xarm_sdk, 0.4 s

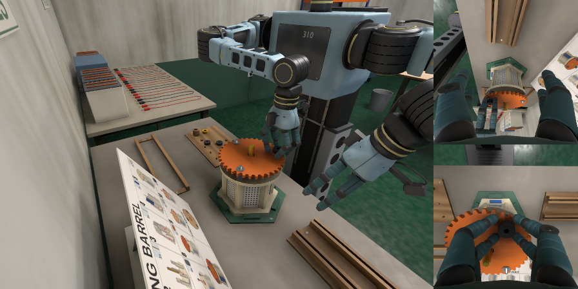R 293 145 185, 1 0 -100, -2 100 0, 22, tips 19 -19 131, 19 19 131, -19 20 131, -19 -19 131. L 319 330 215, 7 -42 -91, 98 17 0, 112, tips 19 66 131, 19 -66 131, -19 -66 131, -19 66 131. Base. Camera 704 511 538, -42 -73 -54, -86 50 -1
right.set_servo_cartesian([292.8, 144.6, 185.2, 179.9, 0.5, -179.0])
right.set_gripper_position(169)
right.move_thumb(19.0, -19.1, 131.2)
right.move_index(18.6, 19.2, 131.0)
right.move_middle(-18.6, 19.6, 131.2)
right.move_ring(-18.6, -19.1, 131.0)
left.set_servo_cartesian([318.6, 330.4, 214.8, -180.0, 25.0, 100.0])
left.set_gripper_position(850)
left.move_thumb(18.7, 66.3, 131.1)
left.move_index(18.6, -66.1, 130.9)
left.move_middle(-18.6, -66.2, 131.3)
left.move_ring(-18.6, 66.4, 131.0)
base.move(0.0, 0.0, 0.0)

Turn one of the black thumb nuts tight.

right.set_servo_cartesian([292.7, 144.9, 185.2, 180.0, 0.4, -178.4])
right.set_gripper_position(121)
right.move_thumb(19.0, -14.1, 131.2)
right.move_index(18.6, 14.3, 131.0)
right.move_middle(-18.6, 14.6, 131.2)
right.move_ring(-18.6, -14.1, 131.1)
left.set_servo_cartesian([318.5, 330.5, 214.8, -180.0, 25.0, 100.0])
left.move_thumb(18.7, 65.7, 131.0)
left.move_index(18.6, -66.2, 130.9)
left.move_middle(-18.6, -66.3, 131.5)
left.move_ring(-18.6, 66.3, 131.1)
base.move(0.0, -0.1, 0.0)
